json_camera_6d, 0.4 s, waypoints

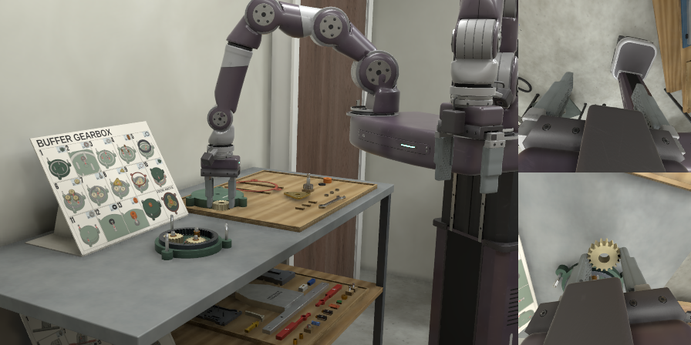R -100 78 1593, -1 98 21, 99 3 -12, 47. L 339 11 1007, -1 98 20, -42 -19 89, 94. Base. Camera 483, 1 -98 -20
{"right": {"position": [-0.100, 0.078, 1.593], "rotation": [0.125, -0.207, 0.970, 0.992, 0.034, -0.121], "gripper": 0.047}, "left": {"position": [0.339, 0.011, 1.007], "rotation": [-0.907, 0.074, -0.415, -0.421, -0.187, 0.888], "gripper": 0.094}, "base": [0.000, 0.000, 0.000]}

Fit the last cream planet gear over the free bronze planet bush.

{"right": {"position": [-0.158, 0.092, 1.504], "rotation": [0.437, -0.176, 0.882, 0.900, 0.095, -0.426], "gripper": 0.037}, "left": {"position": [0.340, 0.011, 1.006], "rotation": [-0.907, 0.073, -0.415, -0.421, -0.187, 0.888], "gripper": 0.094}, "base": [0.000, 0.000, 0.000]}
